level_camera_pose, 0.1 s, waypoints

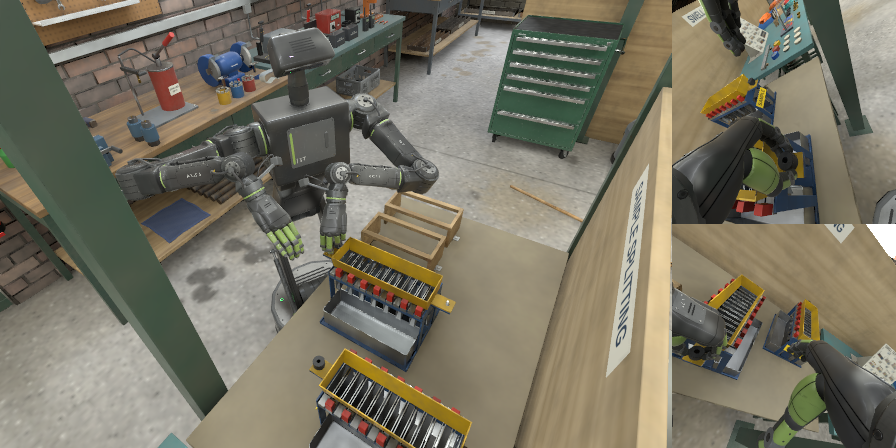R -175 685 710, 0 100 0, 73 0 -69, 96, tips 15 -22 117, 21 116 118, 4 117 119, -12 117 115, -28 114 95. L -56 810 809, 0 100 -1, 18 1 98, 21, tips 15 -26 124, 24 -62 125, 6 -62 125, -10 -43 56, -22 -42 51. Base. Camera 1024, -3 67 75, 100 5 0
R456671428500600500573500431096t500500500i500500500m500500500r500500500l500500500 L486702452500600499518501598021t500500500i500500500m500500500r500500500l500500500 B500500500

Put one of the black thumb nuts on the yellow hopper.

Rt501499500m500501499l500500499 L486703452500600500553500585005t502486497i499508498m500505498r500501501l501502501
